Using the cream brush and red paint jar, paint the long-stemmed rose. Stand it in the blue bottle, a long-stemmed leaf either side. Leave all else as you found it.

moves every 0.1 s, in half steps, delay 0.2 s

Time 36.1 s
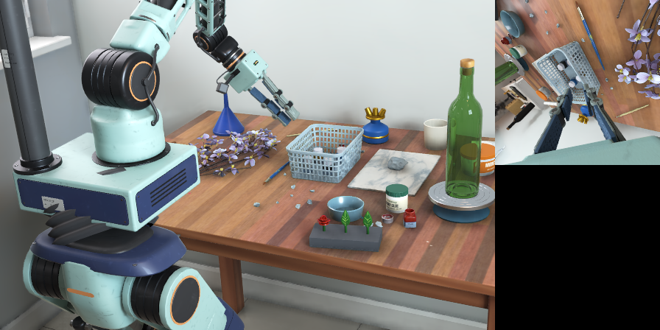C522 R514648695563576485440560553028e474536642

R499496379454470521500e524468450
R502504380457468522500e526474450
R505512379457466522500
R504516381459466523503
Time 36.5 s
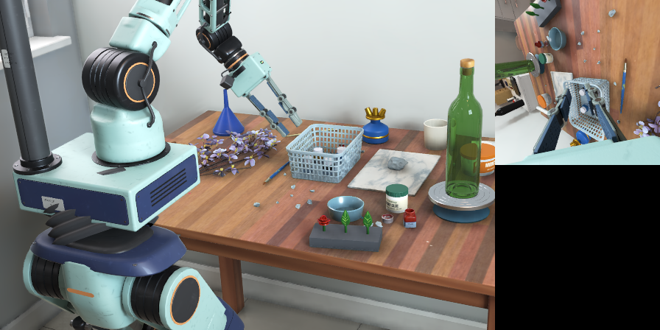C522 R513646668557577473423562516031e478526630

R505516383459466523500
R505516383462466525500
R505518383462466527500
R507518382464466526500e525494459
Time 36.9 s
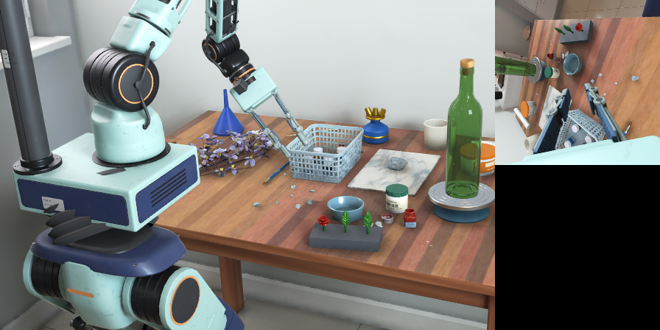C522 R515649641553577464415547476034e482521620

R509520384464466526500
R509524384466468525500
R512526398472472524500
R513526416477478520500
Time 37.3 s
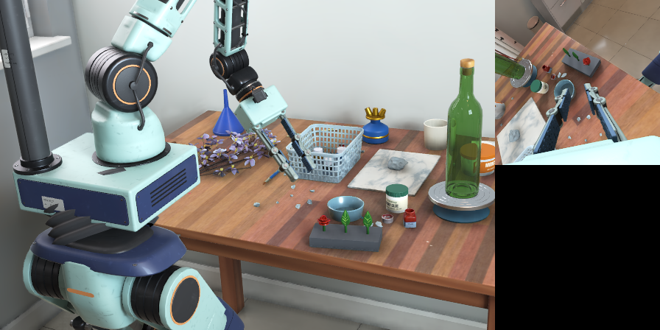C522 R516653616548576457419519444034e487519611

R513524441485486513500
R511518467493494504500
R506510486496498501500
R501504497
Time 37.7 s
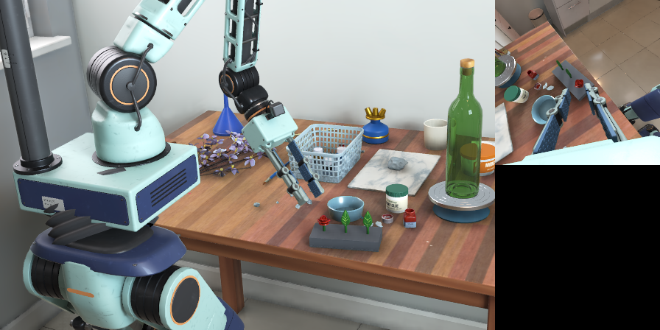C522 R519659599545576453427501431034e492521607

hold
hold
R505506496
R509516489
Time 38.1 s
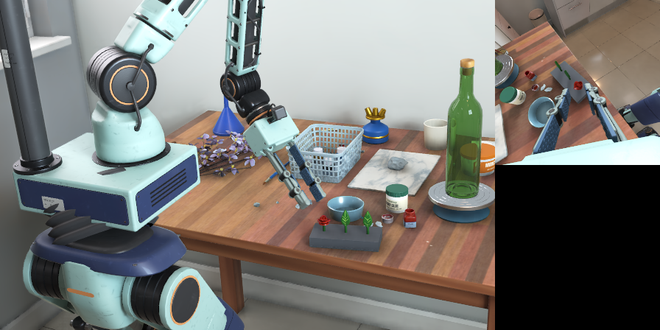C522 R519660598545575452428500431034e493523607

R514524483
R515526481e525522492
R515526483
R514522485
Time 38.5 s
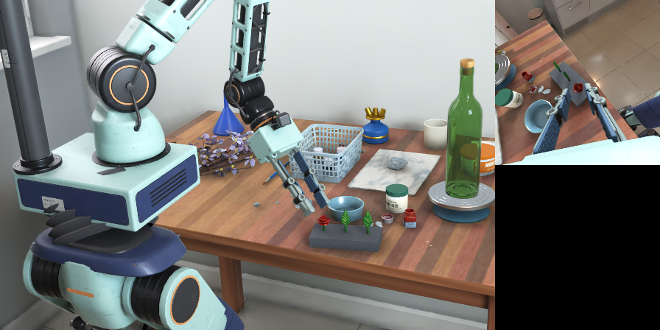C522 R522663596545575452427500431034e496525607

R511518488
R510514491502500499500
R505508494
hold
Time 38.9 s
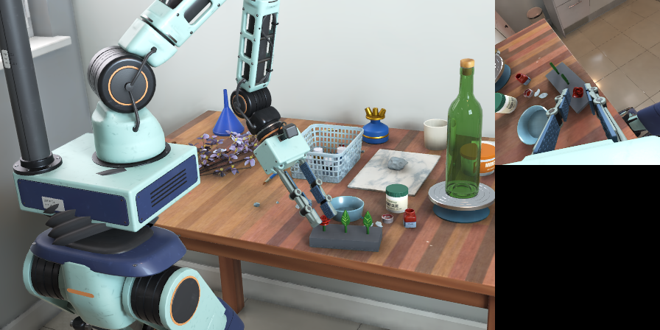C522 R525668593545575452427500431034e500530606

hold
R500500500500500500486
hold
hold
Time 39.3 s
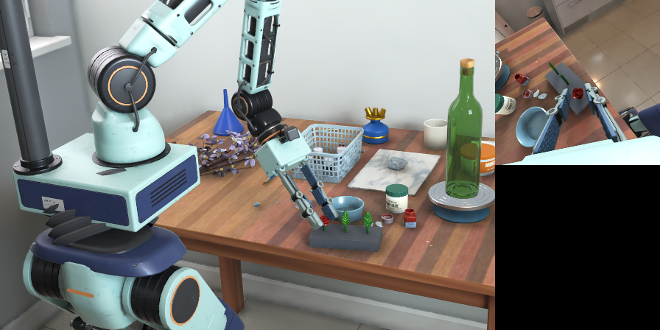C522 R525669592545575453427500431034e501530606

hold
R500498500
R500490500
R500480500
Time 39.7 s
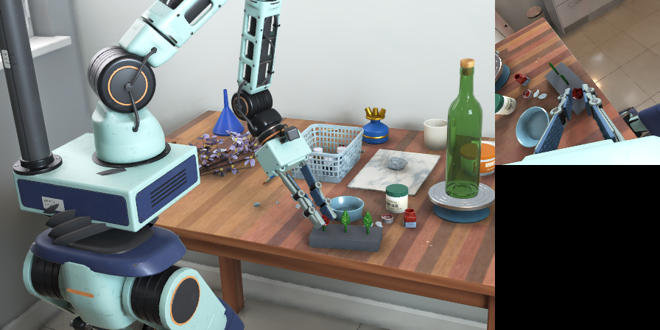C522 R525669592545575453427500431023e501530606

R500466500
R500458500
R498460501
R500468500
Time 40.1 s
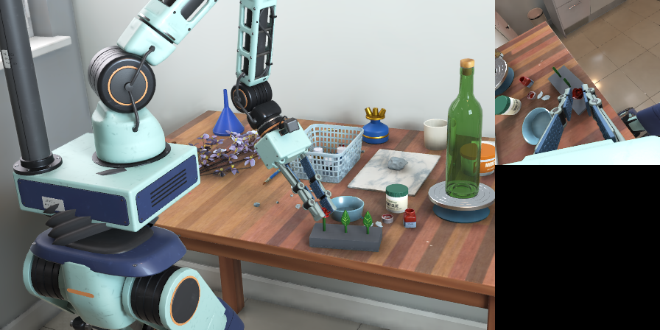C522 R525663592546575453427500431023e498526604

R502482499
R500494500
hold
R500500500
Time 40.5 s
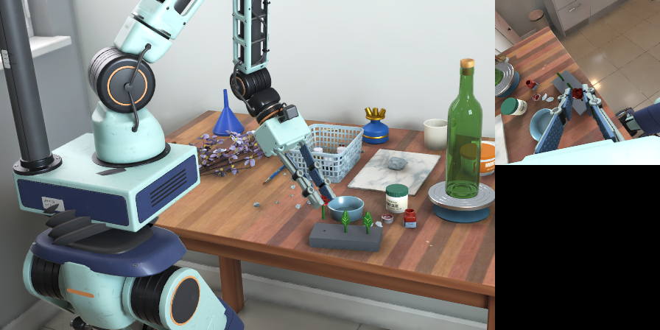C522 R525657592545575453427500431023e493520602

hold
hold
hold
R499500498
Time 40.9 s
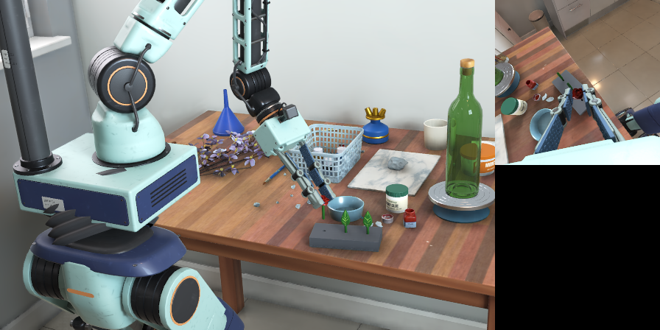C522 R525657592545575453427500431023e493520602

hold
hold
hold
R506496513500496500500
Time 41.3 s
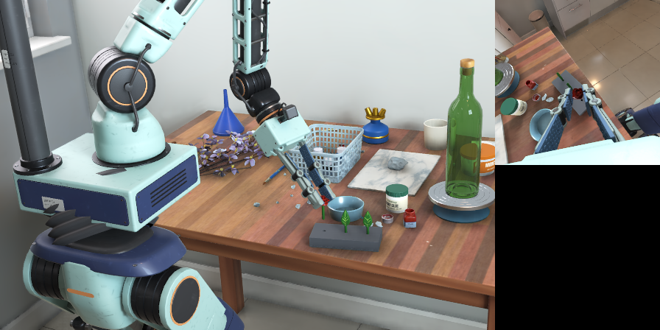C522 R525657592545575453427500431023e493520602

R511490528502490499500
R517480553503482501500e486486496
R526472576503474503500
R534466594503466501500
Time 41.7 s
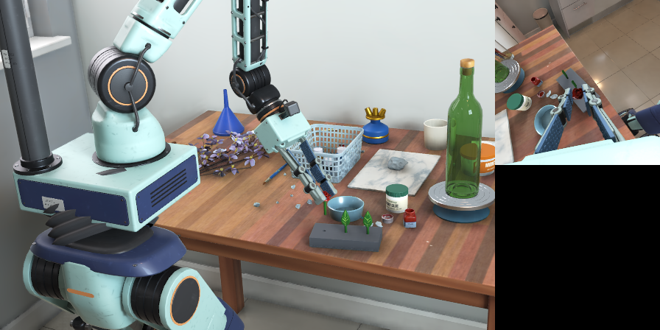C522 R526656596548576455431501427023e492519602

R536462606504462499500
R537460610503460497500
R539462609501458497500e484490503
R540466611499458496500e493496504
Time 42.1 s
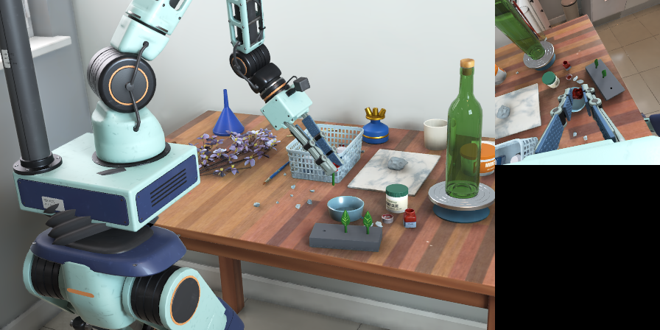C522 R534648618557577471452502412023e486515602

R542468613498458494500e497502509
R542474613498458494500e504508513
R544482612499460498500
R544488612498464501500
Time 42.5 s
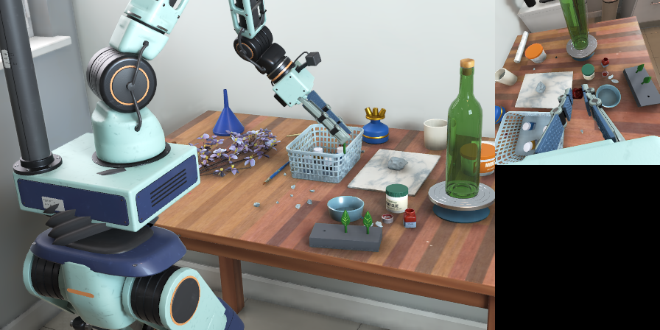C522 R543641643566575490482502402023e484514604

R545492616499466503500
R543494614499466503500
R543496614501466502500e531536518
R543498614503468501500e535542518
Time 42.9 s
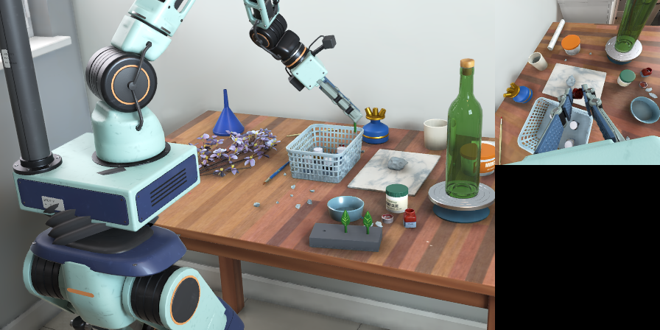C522 R552638668565575506509500400023e487518608

R545498614503470503500e536548522
R543500614503470501500
R543502616502468499500
R543504614504468499500
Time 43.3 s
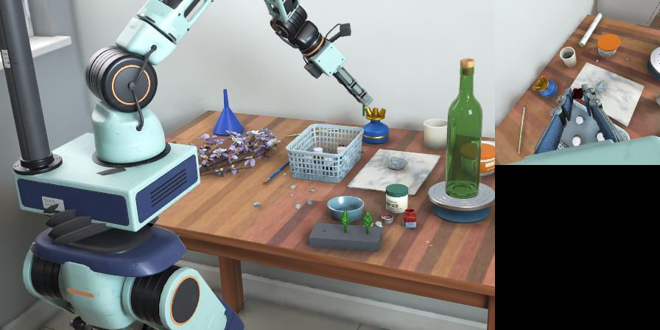C522 R561637693561577521532501405023e494527613

R543508614504470499500
R540516605504474499500
R533522590506476498500
R523524560505484496500
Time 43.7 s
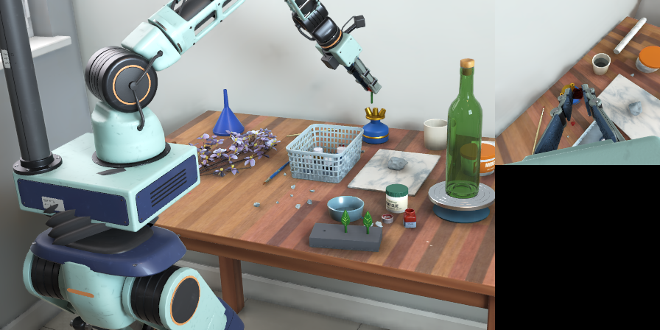C522 R571638718554576535553501415023e502542620

R514524531503492497500
R502516514
hold
hold
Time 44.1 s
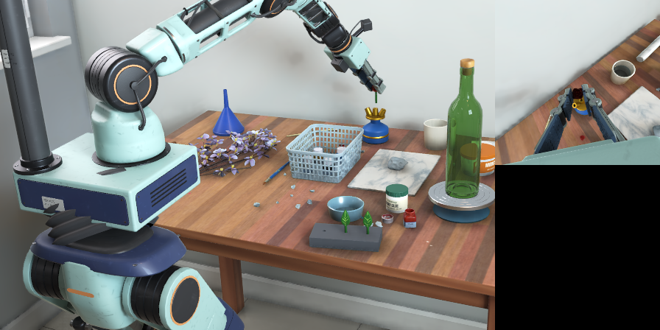C522 R575643730551575542561502421023e505557626

R502500499
hold
hold
R499504498
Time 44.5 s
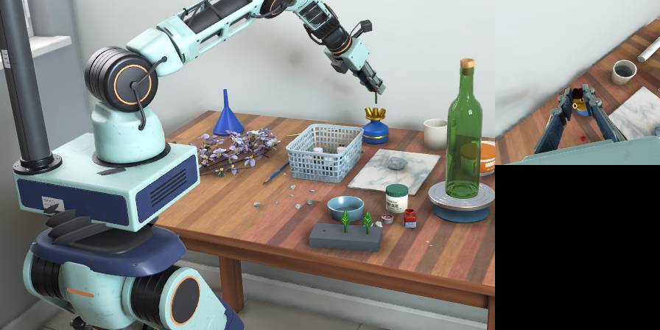C522 R575643730552575542561503421023e505557626

R497508499500498500500
R497512499
R499512498
R498510501
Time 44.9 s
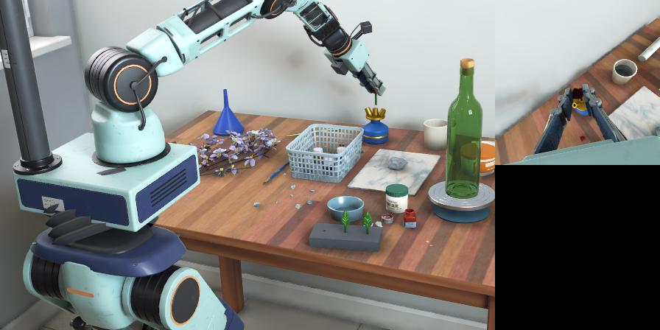C522 R575645729551575543562503421023e505557626

R498510501
R500510500
R502510499
R500512500
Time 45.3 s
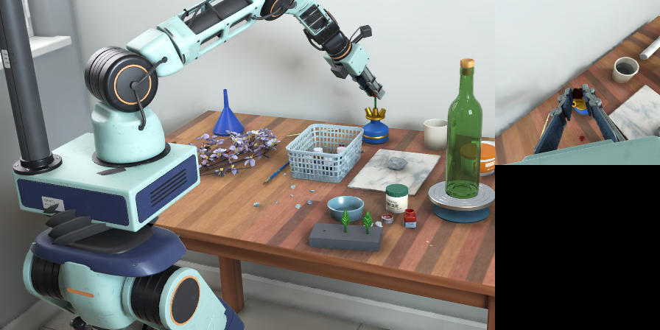C522 R574647729551575543562503421023e506558626

R500512500
R500512500
R500510500
R500506500
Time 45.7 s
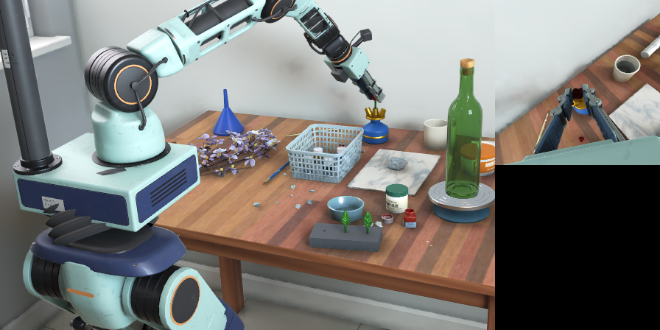C522 R574649729551575543562503421023e506559627

R500502500500500500508
hold
hold
hold
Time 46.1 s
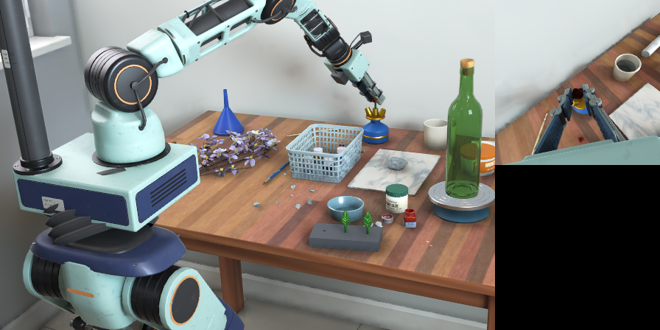C522 R574651729551575543562503421027e506560627

hold
hold
hold
hold
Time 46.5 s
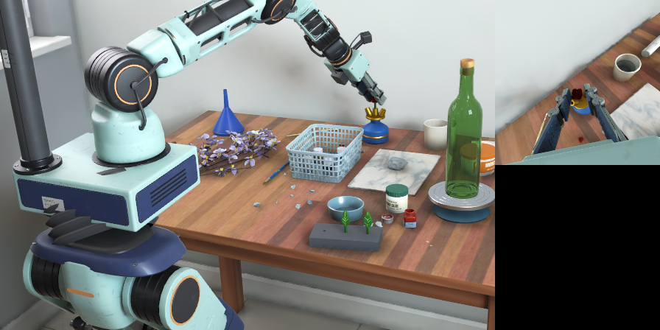C522 R574651729551575543562503421031e506560627

hold
hold
hold
hold
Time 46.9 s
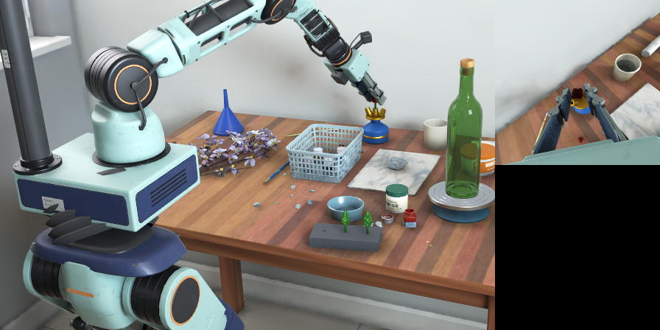C522 R574651729551575543562503421031e506560627

hold
hold
hold
hold
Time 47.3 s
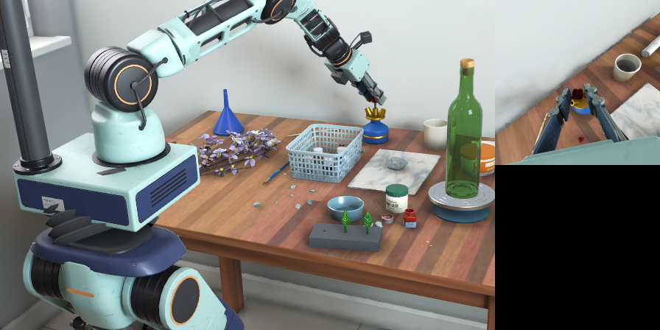C522 R574651729551575543562503421031e506560627

R494490495
R488476489
R481464481
R474460471498504501500
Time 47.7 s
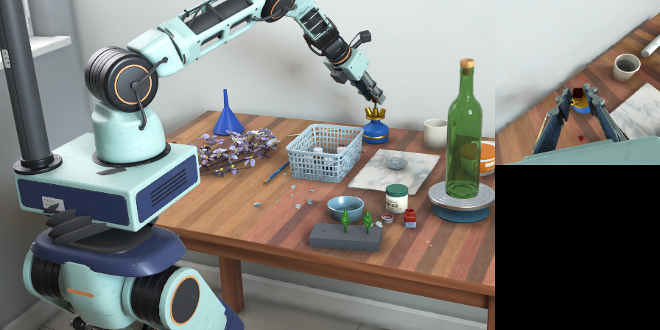C522 R573649729551575543562503421031e506559627

R467466448496510501500
R461478422496518501500
R458490402496524501500
R458498396496526501497e471434469
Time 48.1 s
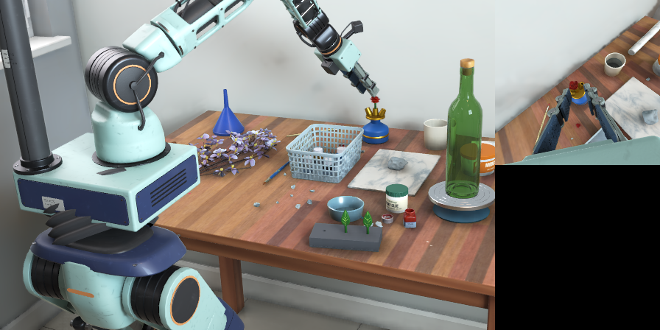C522 R567641719553575539558502418031e503546622

R459504391496528501500
R460506389496528501500
R460508389496530501500
R461510391496530501500
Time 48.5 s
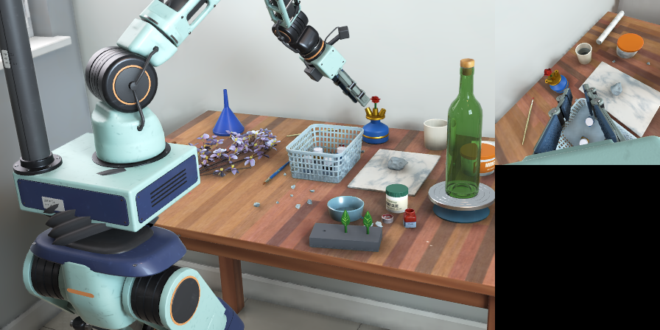C522 R558641696559576527541501409028e496531616

R463512390496532499500e481470481
R463512390496532499496e484476482
R462512388498534501500e484478484
R464514388498536501500e487482485
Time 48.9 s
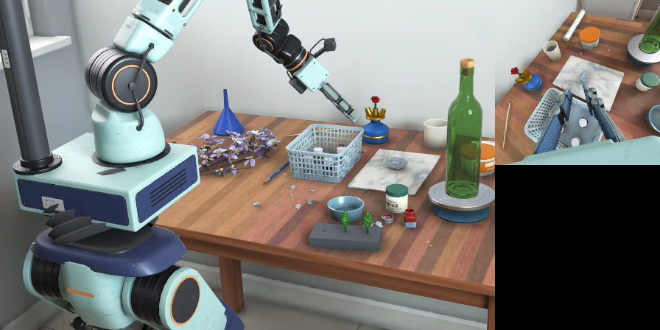C522 R550643672564576512520499402026e490522611

R467516389499538503500e491486486
R465516389499540504500e493488485
R465514389499542503500e496490487
R465516389499542503500
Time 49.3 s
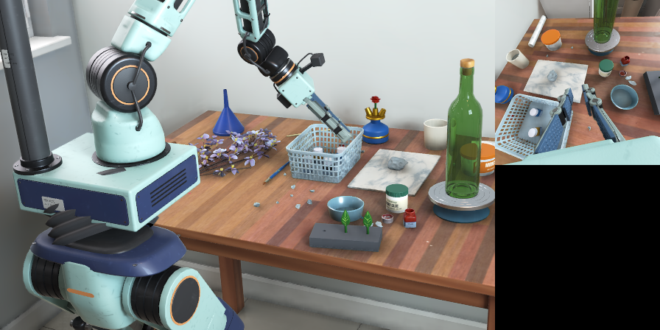C522 R542645648564577495493499400024e487517607

R465516389498542501500
R464516388497542499500
R467518389499540496500
R472520391499540496500e517510488
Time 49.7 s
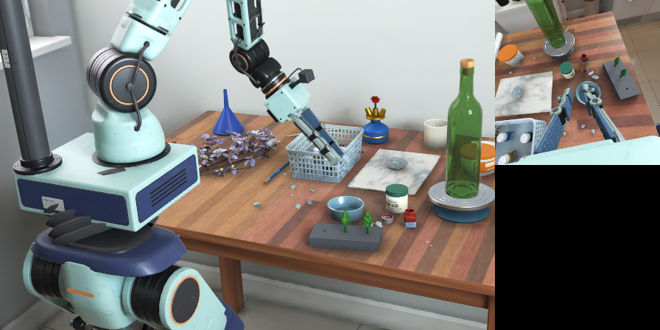C522 R534649623559577475463499407024e486515604

R479524402496534495500e529518491
R488526418496526495500
R499524444499516496500
R505520469499508498500
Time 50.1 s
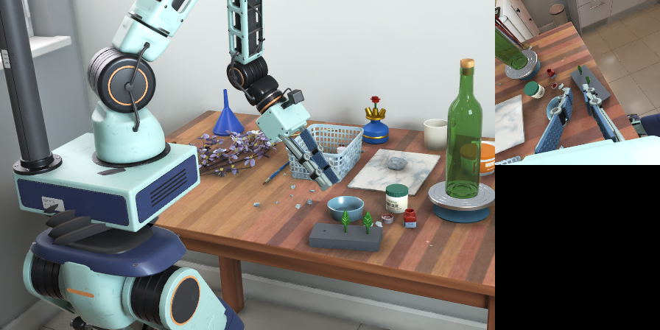C522 R529653601553574459439500421024e489517602

R504512486
hold
hold
hold
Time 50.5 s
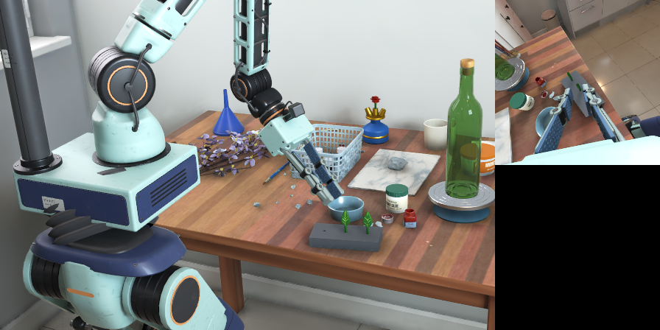C522 R530657594552573456435500424024e494520602

hold
R501498502
hold
hold
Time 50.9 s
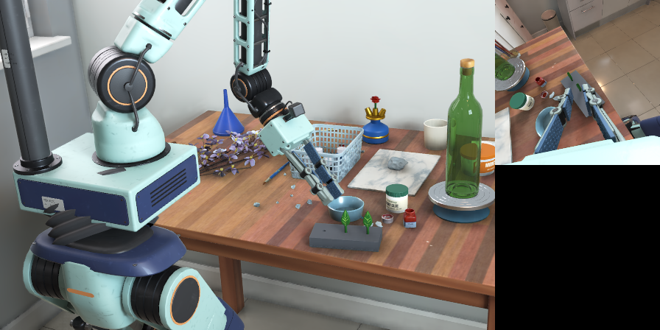C522 R530657594552573456435500424024e494520602

hold
R505508494
R510516491
R514524485501502502500
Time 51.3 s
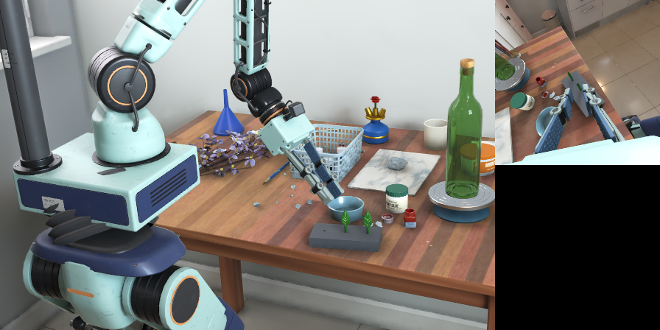C522 R530657595552573456435500424024e493520602

R517528482
R518526484
R515522487
R513518489
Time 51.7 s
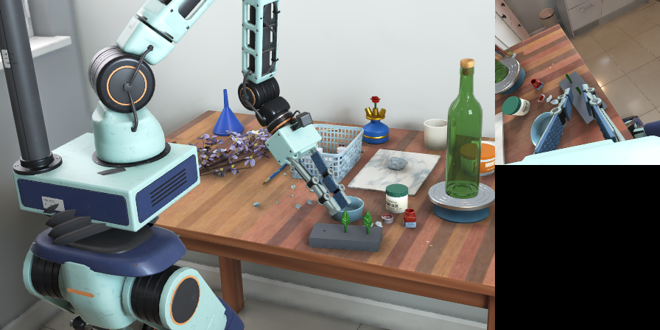C522 R533662591550574455434500425024e497524602

R512514490
R506508494
hold
R498500501
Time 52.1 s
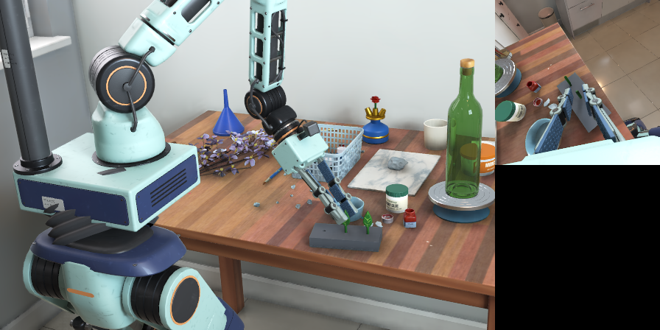C522 R536666589551574456434500425024e501528601

R498500501500500500476
hold
hold
hold
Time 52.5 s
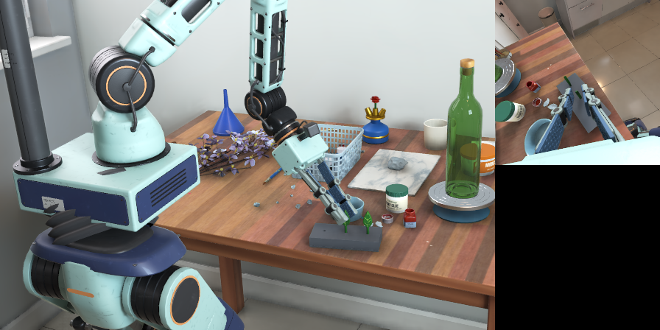C522 R536666589551574456434500425016e501528601

hold
hold
R500498500
R500490500
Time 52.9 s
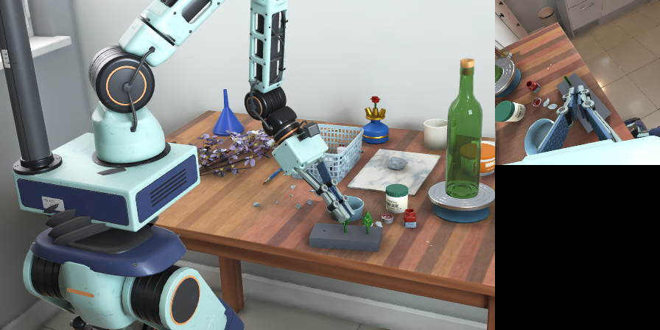C522 R536666589551574456434500425004e501528601

R500478500
R500466500
R500458500e471464482
R500460500e473468481
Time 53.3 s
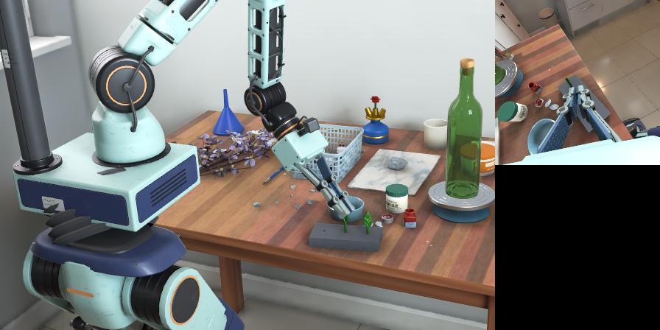C522 R536663589551574456434500425004e499526601

R499466498
R500482500
hold
R502500499
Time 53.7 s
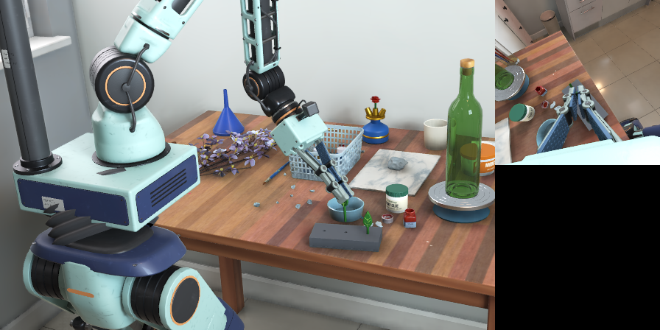C522 R536655589551574456434500425004e493518597

hold
hold
hold
hold
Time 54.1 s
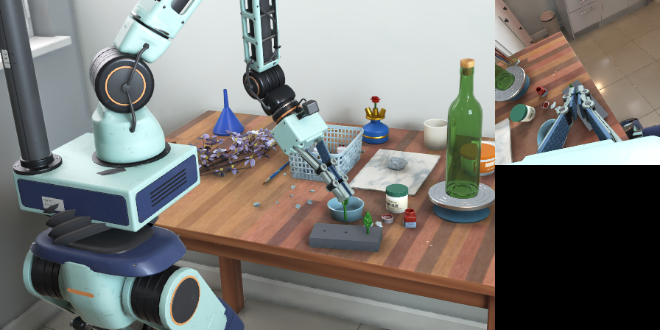C522 R536654589551574456434500425004e493518597

hold
hold
R503496510502496499500
R508492525504490501500
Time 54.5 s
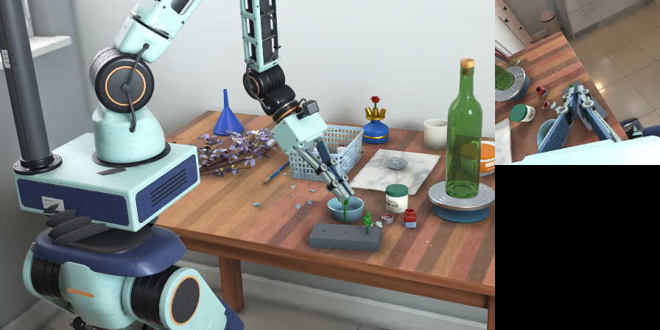C522 R536654589551574456434500425004e493518597

R515484546507482502500
R521474567511474501500
R525466586515466500500
R529462598516460497500
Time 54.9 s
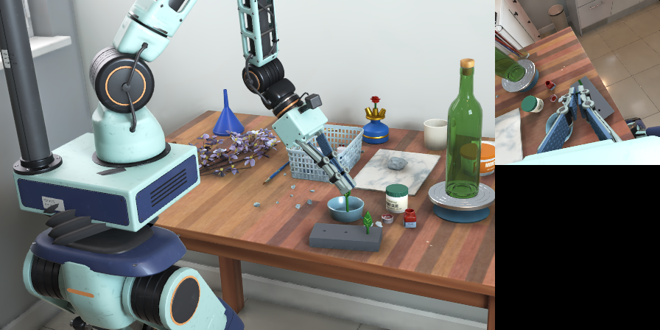C522 R538652596554576464442503418004e490516596

R533462603515458495500e474478483
R533462605515458493500e482484483
R533462605514458491500e489490487
R536460606515458489500e496496487
